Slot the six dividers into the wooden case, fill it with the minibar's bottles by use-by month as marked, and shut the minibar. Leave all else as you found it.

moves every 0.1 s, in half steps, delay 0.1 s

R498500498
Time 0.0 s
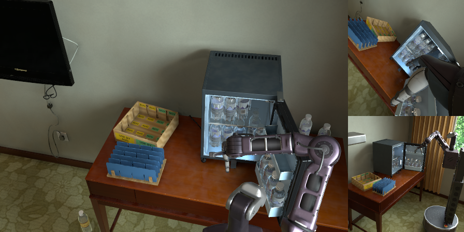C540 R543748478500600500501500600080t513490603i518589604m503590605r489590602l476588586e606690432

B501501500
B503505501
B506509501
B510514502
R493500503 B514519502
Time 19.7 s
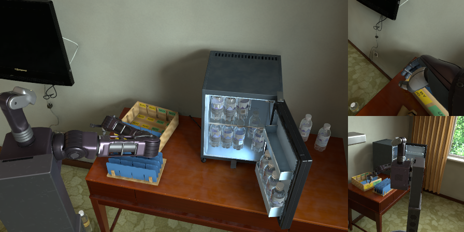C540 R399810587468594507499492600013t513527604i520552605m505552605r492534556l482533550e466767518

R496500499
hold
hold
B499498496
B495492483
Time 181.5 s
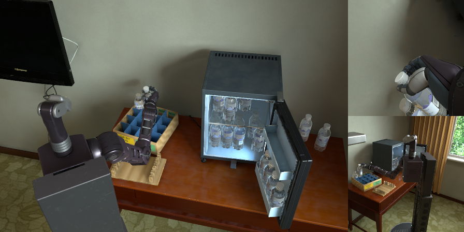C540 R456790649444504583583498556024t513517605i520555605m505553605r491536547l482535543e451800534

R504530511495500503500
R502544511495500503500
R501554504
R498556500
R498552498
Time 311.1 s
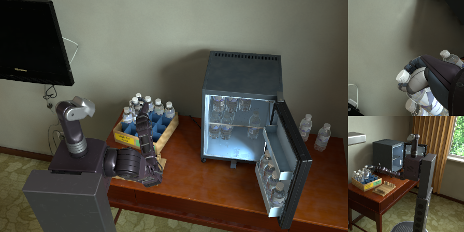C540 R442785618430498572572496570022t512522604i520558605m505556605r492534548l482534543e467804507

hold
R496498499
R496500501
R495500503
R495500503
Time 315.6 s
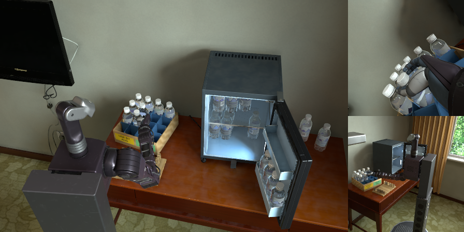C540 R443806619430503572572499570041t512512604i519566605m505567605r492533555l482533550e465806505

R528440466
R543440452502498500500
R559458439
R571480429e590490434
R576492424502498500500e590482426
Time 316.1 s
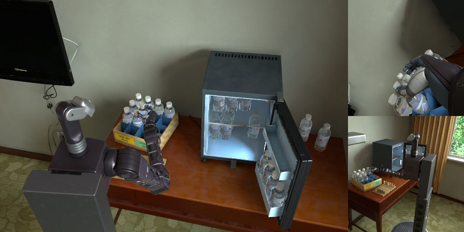C540 R457794606430503571571499570041t512512604i519566605m505567605r492533555l482533550e482806493

R578496422e578480420
R576498424502502502500
R574500423502508502500
R574500421502514500500
R574500419502520500500
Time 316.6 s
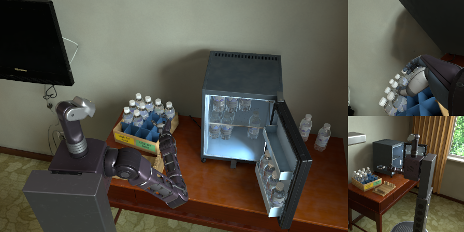C540 R477794586433502574574499567041t512512604i519566605m505567605r492533555l482533550e495802472

R572500421502526500500
R572500421502530500500
R572500419502532500500
R574502423504532503500
R579504426504532503500
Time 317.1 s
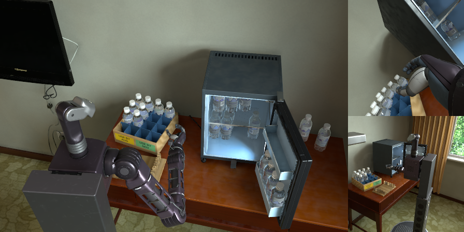C540 R497793565453501588588499547041t512512604i519566605m505567605r492533555l482533550e487805451

R584504433502532500500
R591506442502530500500
R595508451502528500500
R600508462502526500500
R605508469502524500500
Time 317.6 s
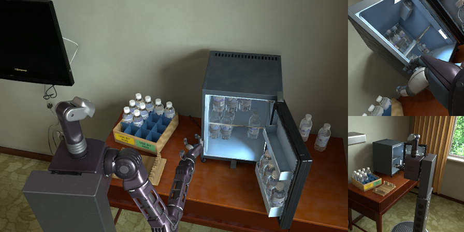C540 R521795551476499597597499524041t512512604i519566605m505567605r492533555l482533550e483804443

R605508477502520502500
R603508481502518502500
R600508482500518500500
R588508484500518500500
R567504489500514500500
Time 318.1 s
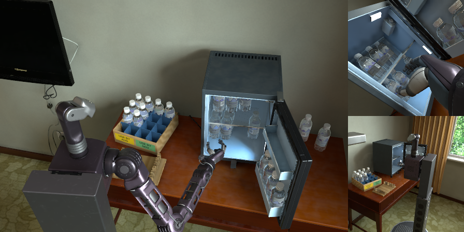C540 R546796546490498599600499510041t512512604i519566605m505567605r492533555l482533550e490801446

R542502493
R517500497500504500500
hold
hold
hold
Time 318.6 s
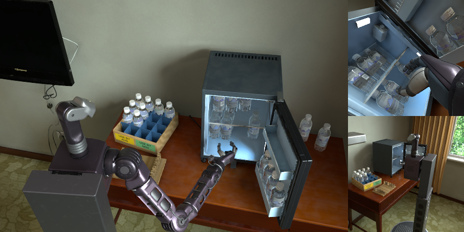C540 R554797545495498600600499505041t512512604i519566605m505567605r492533555l482533550e492801448

R498500502
R497502504
R497502506
hold
hold
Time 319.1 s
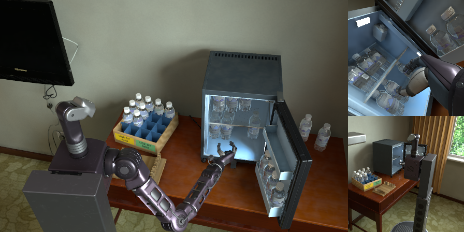C540 R554797546495498600600499505041t512512604i519566605m505567605r492533555l482533550e492801448

hold
R519498505
R538498513502502500500
R534500538
R520500564
R509498579
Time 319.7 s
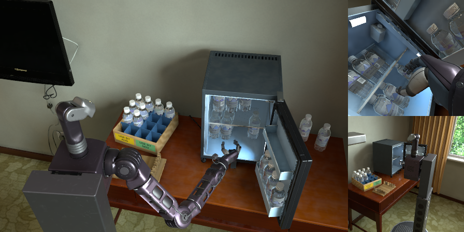C540 R560797553496496600600500504041t512512604i519566605m505567605r492533555l482533550e497800457

R505498580
R503498580
R503500578
R503498578
R503498580
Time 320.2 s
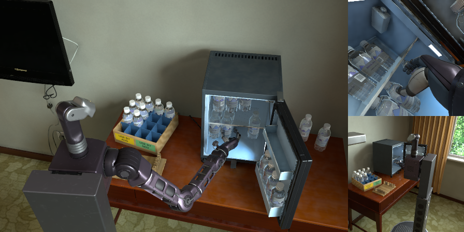C540 R562797572496496600600500504041t512512604i519566605m505567605r492533555l482533550e499799477

R503498580
R503498576
R501498565
R501498555
R499498544
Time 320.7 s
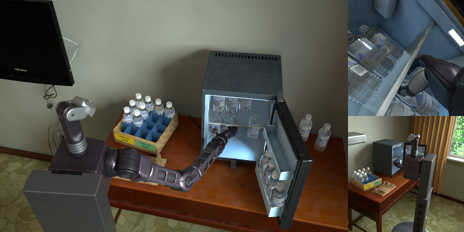C540 R563797591496496600600500504041t512512604i519566605m505567605r492533555l482533550e500793496

R498498536
R496498522
hold
hold
hold
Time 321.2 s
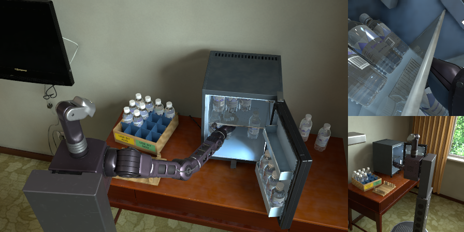C540 R563797597496497600600500504041t512512604i519566605m505567605r492533555l482533550e499789502

hold
hold
R497498495
hold
hold
hold
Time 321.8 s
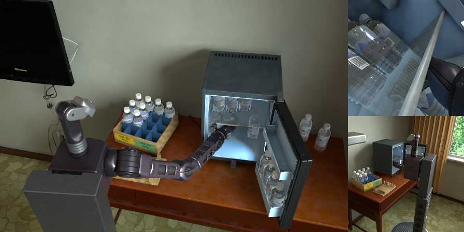C540 R563797597496497600600500504041t512512604i519566605m505567605r492533555l482533550e499790502

Rt500505500i500495500m500495500
hold
Rt500505500i500495500m500495500
Rt500504500i501495500m500495500
Rt500499500i501495500m500495500
Ri500495500m500495500
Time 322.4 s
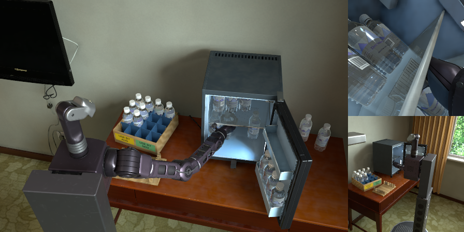C540 R563797597496497600600500504029t512517605i520559606m505559605r492533555l482533550e499790502

Ri500499500m500495500
Rm500495500
Rm500495500
Rt501505499i499497499m500499499
Rt501513498i499493498m500497498r500501499l500500498
